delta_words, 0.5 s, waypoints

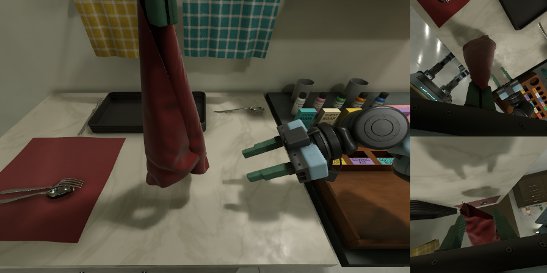R 97 301 220, -87 48 -1, 0 -1 -100, 50. L -41 32 203, 0 100 0, 77 0 64, 2. Base. Head 0 45. Camera 1206, 0 71 71, 100 0 0

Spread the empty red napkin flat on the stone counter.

L right 0 close 2 B500500500
